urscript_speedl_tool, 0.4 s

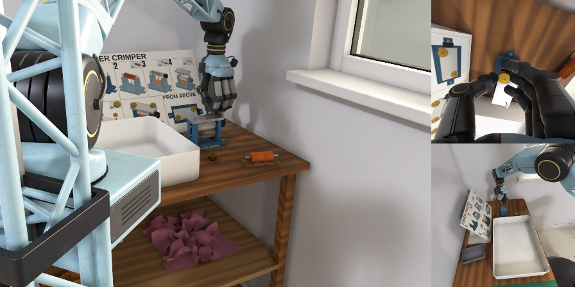R 10 402 1366, 0 100 -1, 69 0 -72, 22, tips 0 -22 175, 30 14 176, 0 24 178, -30 13 175. Camera 522, 2 36 93, 100 -4 0

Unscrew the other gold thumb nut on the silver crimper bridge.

speedl(in_tool([0.000, 0.000, -0.001, -0.01, 0.01, -1.72]), a=5)
rq_move(243)
set_thumb([0.000, -0.003, 0.002])
set_index([0.000, 0.000, 0.000])
set_middle([0.000, 0.000, 0.000])
set_ring([0.000, 0.000, 0.000])
